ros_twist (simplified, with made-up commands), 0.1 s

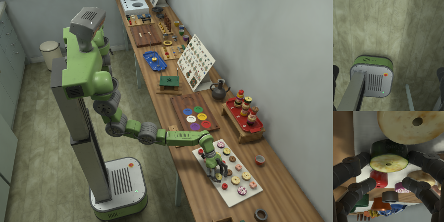R 602 -502 888, 25 -52 -82, 90 43 0, 42, tips 18 -28 147, 18 29 147, -18 25 145, -18 -25 145. L 95 750 1008, 0 0 -100, 100 10 0, 126, tips 18 74 147, 18 -74 147, -18 -74 147, -18 74 147. Base. Camera 119 -1115 2141, 19 68 -71, 96 -27 0

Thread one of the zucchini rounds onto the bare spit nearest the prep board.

right_twist: {linear: {x: 0.000, y: 0.000, z: 0.000}, angular: {x: 0.00, y: 0.00, z: 0.00}}
right_gripper: {position: 0.026}
right_thumb: {thumb_x: 0.000, thumb_y: 0.000, thumb_z: 0.000}
right_index: {index_x: 0.000, index_y: 0.000, index_z: 0.000}
right_middle: {middle_x: 0.000, middle_y: -0.012, middle_z: 0.002}
right_ring: {ring_x: 0.000, ring_y: 0.000, ring_z: 0.000}
left_twist: {linear: {x: 0.000, y: 0.000, z: 0.000}, angular: {x: 0.00, y: 0.00, z: 0.00}}
left_gripper: {position: 0.126}
left_thumb: {thumb_x: 0.000, thumb_y: 0.000, thumb_z: 0.000}
left_index: {index_x: 0.000, index_y: 0.000, index_z: 0.000}
left_middle: {middle_x: 0.000, middle_y: 0.000, middle_z: 0.000}
left_ring: {ring_x: 0.000, ring_y: 0.000, ring_z: 0.000}
cmd_vel: {linear: {x: 0.000, y: 0.000}, angular: {z: 0.00}}
